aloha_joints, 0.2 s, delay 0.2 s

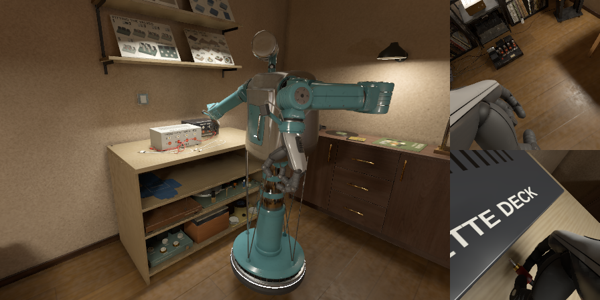R joints 54 33 95 66 116 78 -128, 182 -751 863, 30 11 -95, -82 -48 -31, 2, tips 19 34 107, 19 56 108, 6 45 62. L joints 100 106 -94 106 -103 84 -56, 336 593 1028, 43 -33 -84, 38 -78 50, 12, tips 17 -28 106, 17 -66 108, 6 -44 74. Torso joints 346. Base. Camera 599 1067 1276, -26 -92 -29, -96 27 1
[1.752, 1.849, -1.645, 1.849, -1.805, 1.463, -0.972, 0.13, 0.017, -0.028, 0.106, 0.017, -0.066, 0.108, 0.006, -0.044, 0.074, 0.935, 0.584, 1.661, 1.145, 2.032, 1.367, -2.228, 0.02, 0.019, 0.034, 0.107, 0.019, 0.056, 0.108, 0.006, 0.045, 0.062, 0.346, 0.000, 0.000, 0.000]

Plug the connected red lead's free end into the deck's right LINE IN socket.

[1.752, 1.849, -1.645, 1.850, -1.805, 1.464, -0.972, 0.13, 0.017, -0.028, 0.107, 0.017, -0.066, 0.108, 0.006, -0.044, 0.073, 0.939, 0.700, 1.637, 0.917, 1.966, 1.406, -2.115, 0.00, 0.019, 0.045, 0.101, 0.021, 0.045, 0.101, 0.006, 0.045, 0.063, 0.346, 0.000, 0.000, 0.000]
